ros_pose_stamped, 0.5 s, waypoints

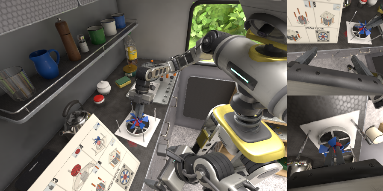R 411 -186 933, 27 35 -90, -79 61 0, 8. L 389 106 1002, 43 -47 -77, -74 -67 0, 110. Base. Camera 441 306 1491, -10 -74 -66, -98 20 -8
right_pose: {position: {x: 0.4113, y: -0.1857, z: 0.9327}, orientation: {x: -0.428, y: 0.875, z: 0.100, w: 0.204}}
right_gripper: {position: 0.0081}
left_pose: {position: {x: 0.3894, y: 0.1056, z: 1.0023}, orientation: {x: 0.860, y: -0.379, z: 0.313, w: 0.137}}
left_gripper: {position: 0.1100}
base: {forward: 0.0000, left: 0.0000, turn_left: 0.000}

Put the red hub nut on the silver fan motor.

right_pose: {position: {x: 0.4090, y: -0.1873, z: 0.9447}, orientation: {x: -0.432, y: 0.873, z: 0.100, w: 0.203}}
right_gripper: {position: 0.0131}
left_pose: {position: {x: 0.3899, y: 0.1060, z: 1.0029}, orientation: {x: 0.859, y: -0.382, z: 0.312, w: 0.137}}
